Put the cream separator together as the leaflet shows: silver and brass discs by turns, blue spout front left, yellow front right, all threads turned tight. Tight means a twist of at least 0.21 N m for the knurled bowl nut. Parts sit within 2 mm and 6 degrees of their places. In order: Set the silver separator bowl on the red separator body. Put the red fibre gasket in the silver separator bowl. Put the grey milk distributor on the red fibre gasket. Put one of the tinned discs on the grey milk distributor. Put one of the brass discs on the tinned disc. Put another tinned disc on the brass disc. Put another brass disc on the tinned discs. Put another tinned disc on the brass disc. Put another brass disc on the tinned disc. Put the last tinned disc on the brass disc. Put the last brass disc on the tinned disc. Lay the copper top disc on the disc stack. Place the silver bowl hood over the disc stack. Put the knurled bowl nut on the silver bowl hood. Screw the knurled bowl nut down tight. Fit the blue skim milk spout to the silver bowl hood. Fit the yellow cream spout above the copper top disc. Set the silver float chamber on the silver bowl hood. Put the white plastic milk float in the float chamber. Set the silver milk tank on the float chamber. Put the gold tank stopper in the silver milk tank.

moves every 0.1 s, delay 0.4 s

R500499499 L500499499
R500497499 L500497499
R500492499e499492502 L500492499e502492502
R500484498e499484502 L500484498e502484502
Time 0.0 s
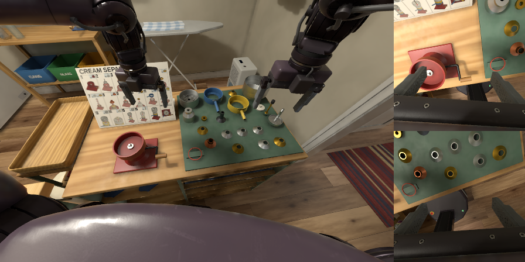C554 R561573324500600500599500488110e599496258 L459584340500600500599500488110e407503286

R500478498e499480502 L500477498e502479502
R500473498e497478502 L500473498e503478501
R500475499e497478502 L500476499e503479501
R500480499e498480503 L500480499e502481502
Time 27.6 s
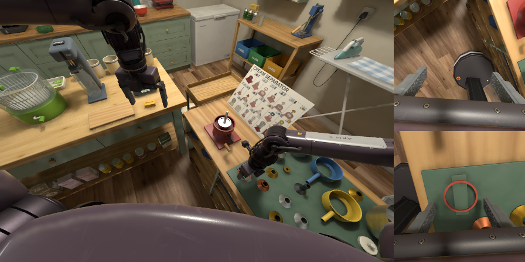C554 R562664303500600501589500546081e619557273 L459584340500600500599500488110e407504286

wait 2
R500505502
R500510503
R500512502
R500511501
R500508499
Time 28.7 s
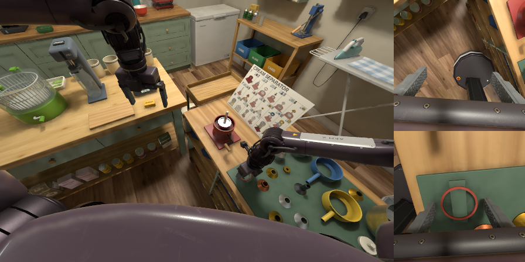C554 R562669305500600500589500546081e617560274 L459584340500600500599500488110e407504286

R499500499500500500474
hold
R500499499
hold
hold
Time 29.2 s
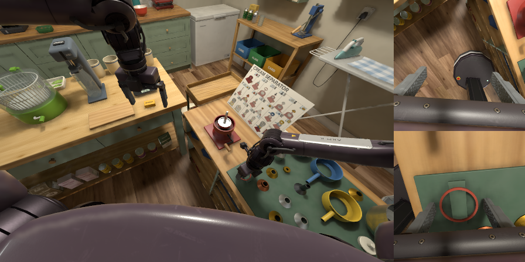C554 R562670305500600501589500546081e617560275 L459584340500600500599500488110e407504286

hold
hold
hold
R499488502
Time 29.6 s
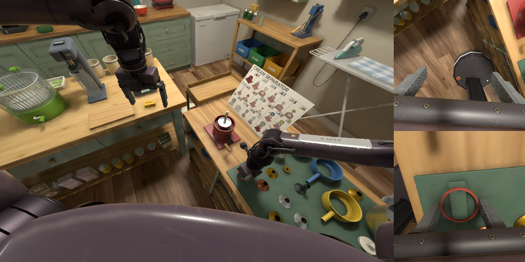C554 R562670305500600501589500546065e617560275 L459584340500600500599500488110e407504286

R497477506
R494470517e494486509
R491467527e488483516
R489466533e486483518
R488467535
R488468536
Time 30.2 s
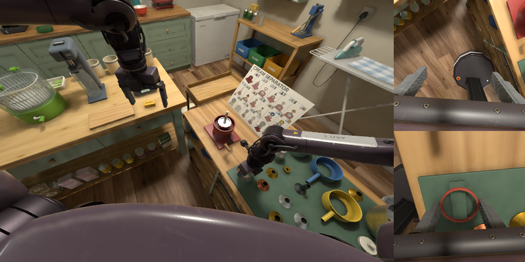C554 R561665306500600501589500547064e617558274 L459584340500600500599500488110e407504286

R488469536e478482520
R488470537e475476520
R487470537e471477520
R487470537e469477518
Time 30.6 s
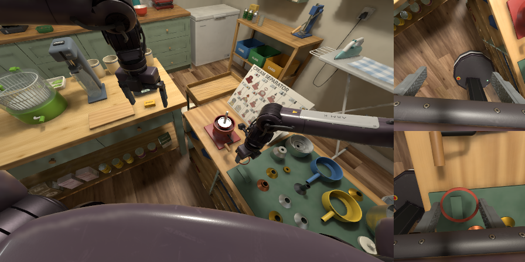C554 R557651320500600501589500546064e612551281 L459584340500600500599500488110e407504286

R488469538e467479517
R488470537e467483515
R488472537e462483515
R488479538e457488515
